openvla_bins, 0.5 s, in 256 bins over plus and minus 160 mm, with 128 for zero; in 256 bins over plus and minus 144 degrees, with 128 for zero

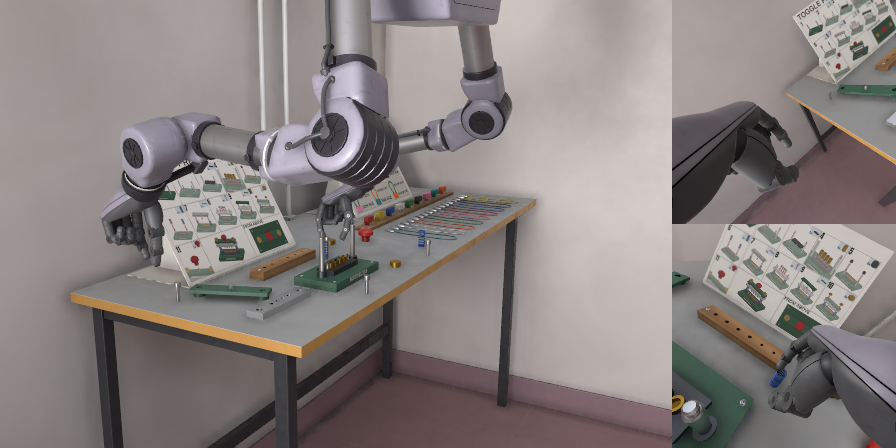R -7 25 1772, -8 100 3, -92 -8 37, 20, tips 15 22 124, 23 71 126, 5 43 74, -11 40 66, -27 38 59. L -308 51 1166, 10 94 32, 71 16 -69, 15, tips 15 -25 124, 22 -67 126, 5 -44 74, -11 -40 66, -27 -38 59. Base. Camera 496, 0 -97 -23

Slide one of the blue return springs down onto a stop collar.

117 124 141 129 127 127 51 128 128 128 128 128 128 128 128 128 128 128 128 128 128 128 128 128 128 128 128 128 40 128 128 128 128 128 128 128 128 128 128 128 128 128 128 128 128 128 128
